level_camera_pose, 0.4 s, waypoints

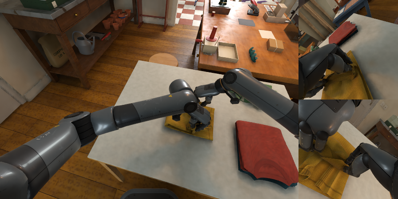R 247 565 409, 1 100 -2, -95 1 30, 1, tips 16 32 124, 24 49 124, 6 50 125, -13 48 121. L 208 567 286, 0 100 0, -96 0 27, 0, tips 15 -39 125, 24 -54 126, 6 -55 125, -13 -48 121. Base. Head 0 52. Camera 1354, 0 79 62, 100 0 0
R562641352501600498405501530001t500500500i500500500m500500500r500500500 L552642321500600500404500527000t500500500i500500500m500500500r500500500 B500500500 E500500

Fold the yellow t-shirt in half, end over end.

R562641352501600498405501530036t500487500i502526500m500522499r498527502 L552642321500600500404500527036t502520499i502479499m500483499r498474501 E501500
